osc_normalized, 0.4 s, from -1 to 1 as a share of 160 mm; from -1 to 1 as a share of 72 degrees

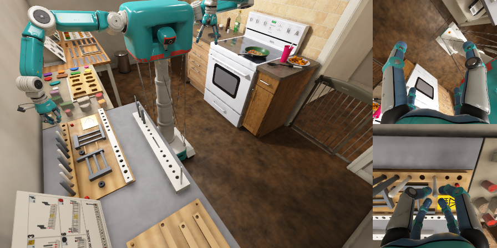R 224 -732 148, -1 0 -100, -70 71 0, 22, tips 0 -17 123, 19 0 123, 0 18 124, -18 0 123. L 330 151 445, 0 0 -100, 0 -100 0, 126, tips 0 73 123, 73 0 123, 0 -73 123, -73 0 123. Base. Camera 1138 -526 764, -60 41 -69, 54 84 3

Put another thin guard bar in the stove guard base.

[-0.003, 0.000, -0.101, 0.003, -0.006, 0.000, 1.00, 0.000, 0.021, -0.012, -0.028, 0.000, -0.015, 0.000, -0.029, -0.014, 0.028, 0.000, -0.015, 0.000, 0.000, 0.000, 0.000, 0.000, 0.000, -1.00, 0.000, 0.000, 0.000, 0.000, 0.000, 0.000, 0.000, 0.000, 0.000, 0.000, 0.000, 0.000, 0.000, 0.000, 0.000]
